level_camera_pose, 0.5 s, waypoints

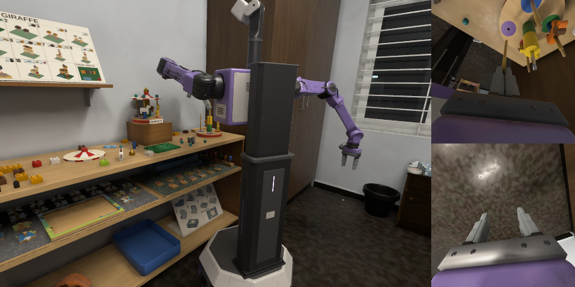R 868 469 1356, 0 100 0, -47 0 88, 60. L -40 132 1511, 48 87 -13, 27 0 96, 6. Base. Camera 1120, 1 24 97, 100 -3 0
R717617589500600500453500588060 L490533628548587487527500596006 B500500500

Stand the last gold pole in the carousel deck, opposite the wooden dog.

L491542628549587503494500600000
